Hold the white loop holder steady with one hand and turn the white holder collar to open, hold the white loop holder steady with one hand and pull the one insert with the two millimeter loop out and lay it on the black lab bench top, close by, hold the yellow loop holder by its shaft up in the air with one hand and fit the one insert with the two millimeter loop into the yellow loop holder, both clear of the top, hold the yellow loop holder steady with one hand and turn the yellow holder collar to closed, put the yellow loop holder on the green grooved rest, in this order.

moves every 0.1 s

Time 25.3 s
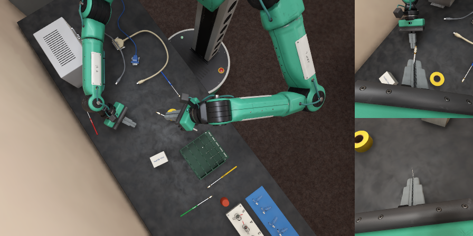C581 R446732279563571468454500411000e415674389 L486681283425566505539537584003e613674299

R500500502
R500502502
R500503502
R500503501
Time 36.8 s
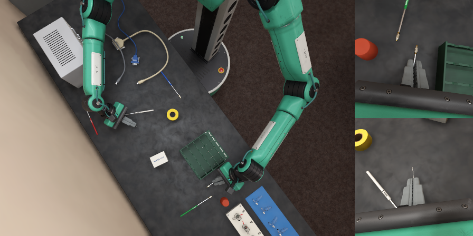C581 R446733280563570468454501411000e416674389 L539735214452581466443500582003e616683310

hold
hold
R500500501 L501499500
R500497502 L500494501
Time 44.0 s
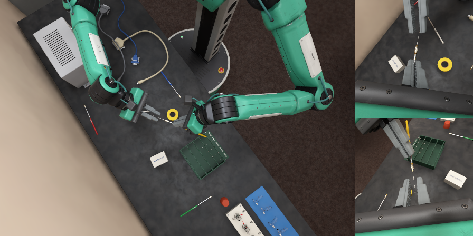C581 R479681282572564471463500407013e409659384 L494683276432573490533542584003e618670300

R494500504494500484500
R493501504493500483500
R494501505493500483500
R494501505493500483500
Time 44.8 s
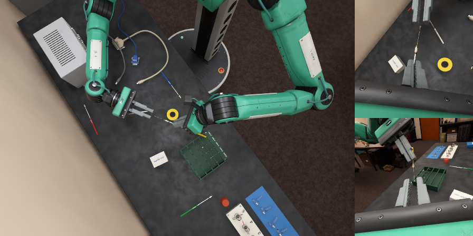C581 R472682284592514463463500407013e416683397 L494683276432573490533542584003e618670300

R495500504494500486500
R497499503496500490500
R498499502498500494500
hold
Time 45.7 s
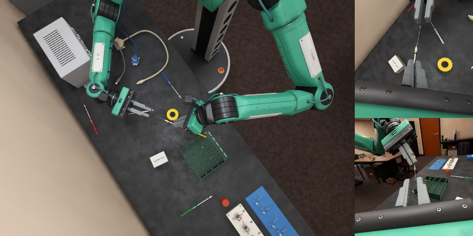C581 R471682285593500463463500407013e421689399 L494683276432573490533542584003e618670300

R504497506
R505498505
R505499502
R505499500
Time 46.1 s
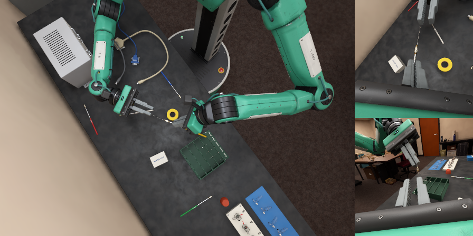C581 R473682287592500462462500408013e421691401 L494682276432573490533542584003e618670300

R504498500
R503498500
R503499501
R502499501
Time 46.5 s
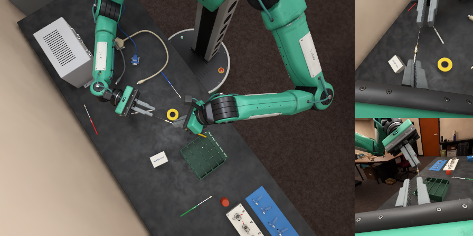C581 R475682286592500462462500408013e422691400 L494683276432573490533542584003e618670300

hold
R501499501
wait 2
R500499502
R499499503
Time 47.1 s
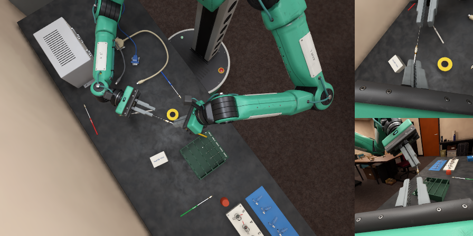C581 R475682286592500462462500408013e422691400 L494683276433573490534542584003e618670299

R497499503
R496499502500500500513
R495499499
R497499496
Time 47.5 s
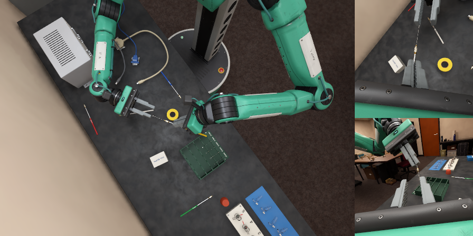C581 R473682286592500462462500408026e422690400 L494682276432573490533542584003e618670300

R504499493
R512499492
R519498492
R520499492
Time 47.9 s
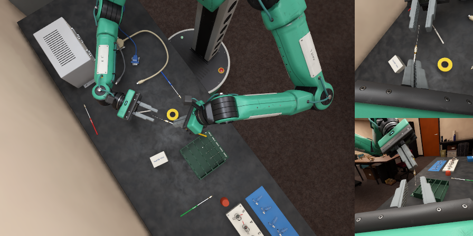C581 R478682282592500462462500408026e424689396 L494683276432573490533542584003e618670300

R517499494
R511499497
R505498499
hold
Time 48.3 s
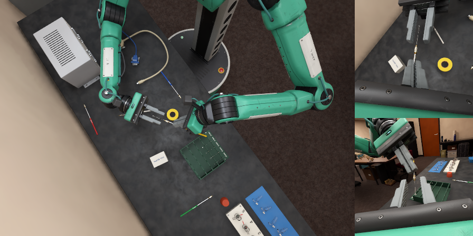C581 R483682279592500462462500408026e427689394 L494683276432573490533542584003e618670300

R500499502
hold
hold
R502499501
R503499500500500500497
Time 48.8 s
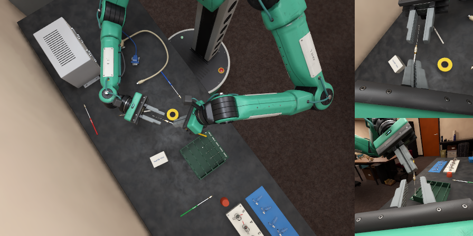C581 R483682280592500462462500408026e427689394 L494683276432573490533542584003e618670300

R506499499500499500500
R508499498500499500497
R509499497500499500500
R509499498500499500497
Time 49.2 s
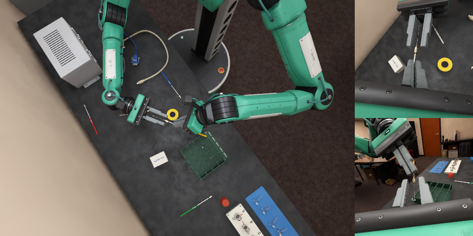C581 R487682278593500463463500407020e429688392 L494683276432573490533542584003e618670300

R506498499
R503499500500500500497
hold
hold
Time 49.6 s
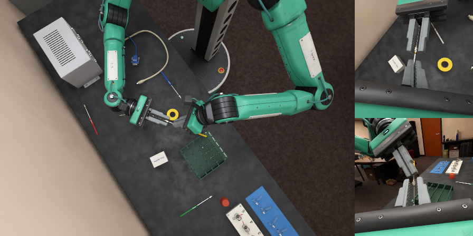C581 R488682277593500463463500407014e430688390 L494683276432573490533542584003e618670300

R500499502500500500497
hold
R500499502499500500497
hold
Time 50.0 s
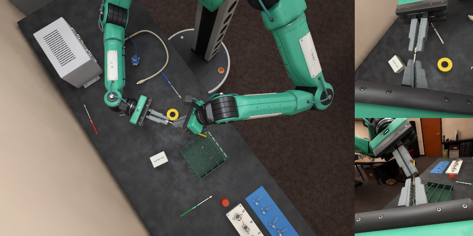C581 R488682277593500463463500407006e431688391 L494683276432573490533542584003e618670300

R500498502500500500497
hold
hold
hold
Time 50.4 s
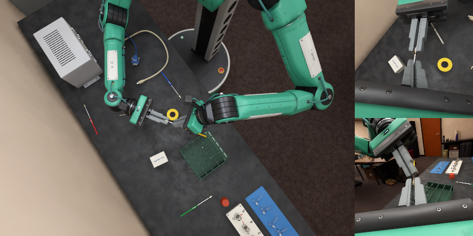C581 R488682277593500463463500407005e430688391 L494682276432573490533542584003e618670300

R500499501521500491500
R500499501543500483507
R499498502550500480500
R499499502550500480500
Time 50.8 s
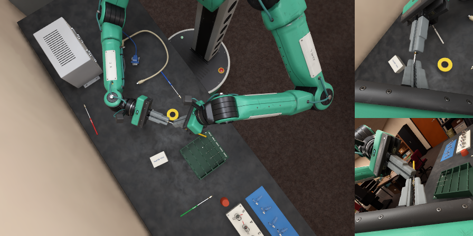C581 R488682277593499463471560426005e428686390 L494683276432573490533542584003e618670300

R500498502551500480500
R500498502551500481500
R500499501551500481500
R499499501550501480500
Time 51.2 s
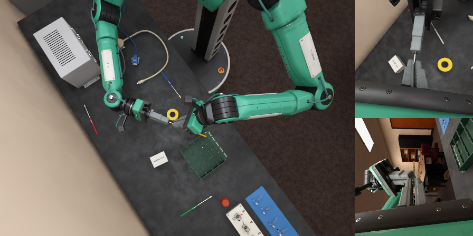C581 R489682277593499464497600491005e423682390 L494683275432573490533542584003e618670300

R499499501550501480500
R499498502551500480500
R499499502551500480500
R499499502550500481500
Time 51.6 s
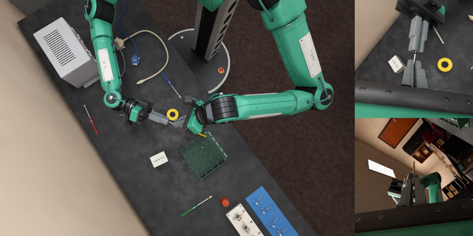C581 R488682277593499463522581555005e419678389 L494683276432573490533542584003e618670300

R499499501551500480500
R499498501551500480500
R499498502550500480500
R499499502547500482500
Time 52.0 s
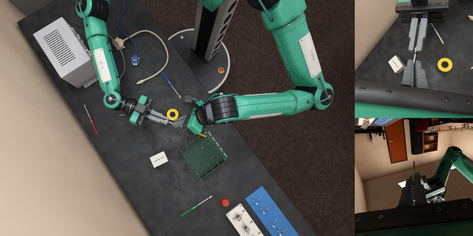C581 R488682277593499463537511592005e414672388 L494683276432573490533542584003e618670300

R499499502530500489500
R500499501510500496500
hold
hold
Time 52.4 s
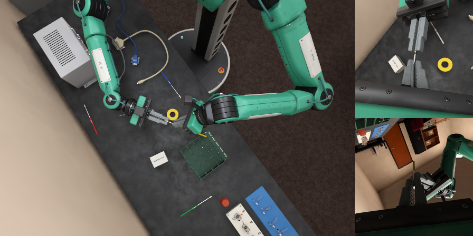C581 R489682277593499463536483592005e413669387 L494683276432573490533542584003e618670300

R499498502500500500519
hold
R500499502
hold
R500499502
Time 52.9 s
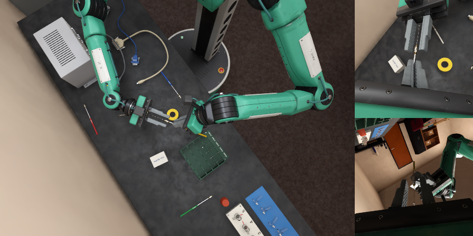C581 R488682277593499463536482592024e413669387 L494683276432573490533542584003e618670300

R494499504
R486499507
R474499512
R465498516
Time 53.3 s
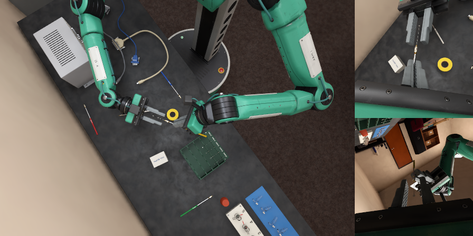C581 R482682280593500463536482592024e410669390 L494683276432573490533542584003e618670300

R458497518 L500499501500499500500
R456495519 L502500499501497500500
R456491519 L504502496503493500500
R459488518 L507504493505489501500
